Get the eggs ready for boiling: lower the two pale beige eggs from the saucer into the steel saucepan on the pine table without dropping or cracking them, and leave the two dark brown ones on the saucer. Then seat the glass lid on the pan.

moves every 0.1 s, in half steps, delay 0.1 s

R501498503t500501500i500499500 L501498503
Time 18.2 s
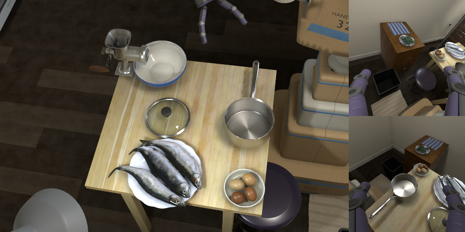C559 R516767481538558428412498452126t500426646i500574647e519753570 L689766387435557449426471561126t500575646i500426647e768754452

R503500499498496506500t500512500i500488500
R505504492495490511500e505486503
R506510483493482522500t500510499i500490499e501480503
R508516477488476533500t500507499i500490499
R510518473485468542500t500506500i500489500
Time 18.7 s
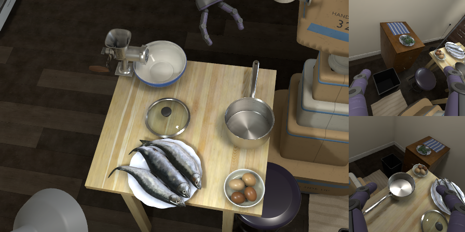C559 R517769478538561430418486444105t500439646i500560647e520751570 L689766387435557449426471561126t500575646i500426647e768754452

R509520470483462549500t500505500i500488500
R510520469483460553500t500506500i500488500
R512520470482460555500t500507500i500488500
R511518471483460553500t500508500i500495500
R512520470483458553500t500508500i500495500
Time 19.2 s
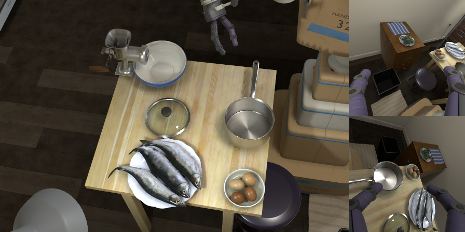C559 R519775469532567433458447426076t500449646i500542647e515749566 L689766387435557449426471561126t500575646i500426647e768754452

R513522468482458555500t500508500
R513524465482458555500t500497500
R515526462484456551500t500506500i500486498
R516528460488454549500t500505500i500499500e466500452
R512526463490454548500t500510499i500491499e464502444
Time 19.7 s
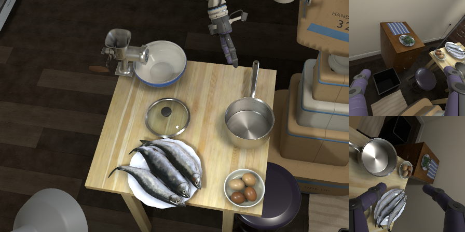C559 R522783459525571435520430431059t500458646i500533646e509748559 L689766387435557449426471561126t500575646i500426647e768754452

R511524464491452551500t500501500i500506501
R512522467491452551500
R512518470492452550500
R512520470494450551500i500503500
R512520470492452550500
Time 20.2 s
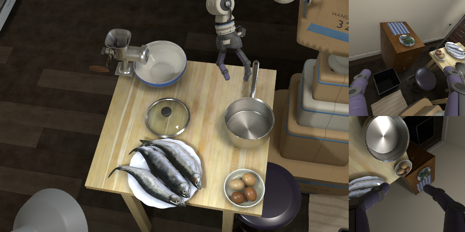C559 R525789449519577440575449458061t500461646i500538647e501748545 L689766387435557449426471561126t500575646i500426647e768754452

R513522468492452550500
R513522468492452550500
R514524464495450549500
R514528459497448546500
R514526459500448545500
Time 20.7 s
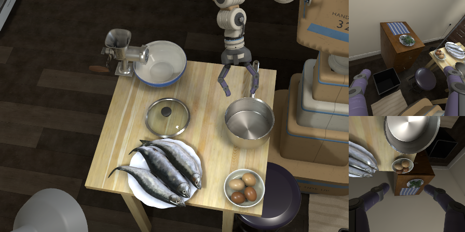C559 R528796440510581442599489502062t500460646i500539647e495751526 L689766387436557449426471561126t500575646i500426647e768753452

R513524465503448544500
R512522467503446544500e502506426 Le500500500
R512522470503446544500e506494435
R512520470503444544500e509486437 Le499502497
R511520471504446543500e512486441
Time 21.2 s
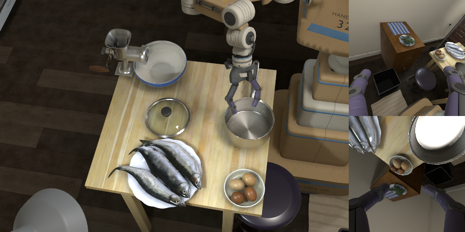C559 R531804430504585448583526550062t500460646i500539647e494753506 L689766387436557449426471561126t500575646i500426647e769753452

R510520469503446544500e516482441
R512522467503446544500e519478441
R514524464504444543500e519478444
R516526460506444539500e525474442
R514528459509442539500e530466441
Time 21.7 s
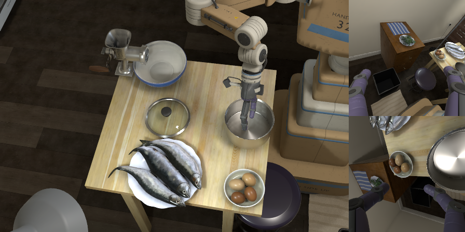C559 R534811420496588452532546582062t500460646i500539647e498748490 L689766387435557449426471561126t500575646i500426647e768754452

R512524463510442537500e533468445
R513520465511442535500e536466447 L501496503
R510522469513442535500e539474447
R509520470513440535500
R510520473512440536500
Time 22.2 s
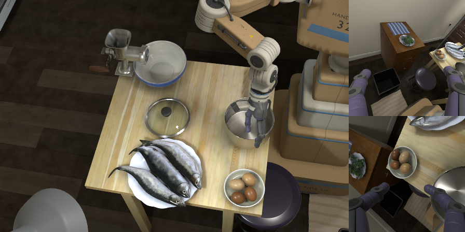C559 R536818410490591459470536588062t500460646i500539647e507740476 L689766387435557449426471561126t500575646i500426647e768754452

R510522473512440536500
R508526472513442535500
R508534469512446534500
R506544468509452530500
R502554468506466520500
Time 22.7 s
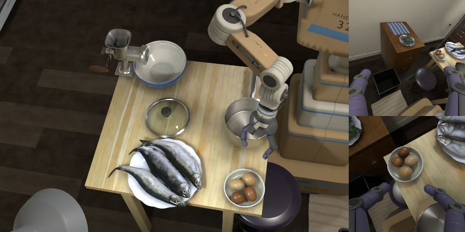C559 R538826402481591463422509562062t500460646i500539647e516741464 L689766387435557449426471561126t500575646i500426647e768754452

R497560472
R496554481
R495538490498500499500
R497520498
R497508501
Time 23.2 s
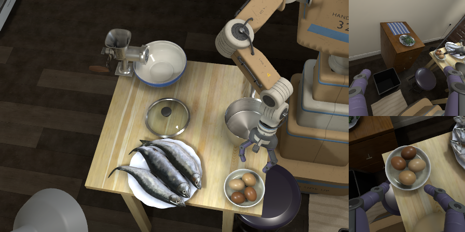C559 R538839395479591463415502553062t500460646i500539647e522749457 L689766386435557449426471561126t500575646i500426647e768754452

hold
hold
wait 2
R498496503
R498494503
R500494504
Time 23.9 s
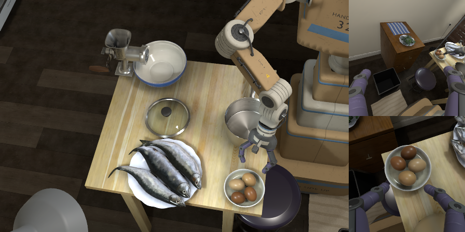C559 R537840395479591463416503553062t500460646i500539647e522750457 L689766386435557449426471561126t500575646i500426647e768754452

R500496504
hold
hold
R498512499
R498528496
R494544494
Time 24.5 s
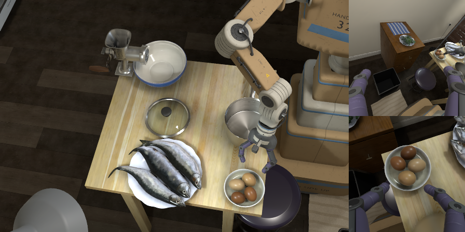C559 R537840395479591463416503553062t500460646i500539647e522750457 L689766387435557449426471561126t500575646i500426647e768754452

R494552491
R494548491
R494536491
R493532493
R493530493
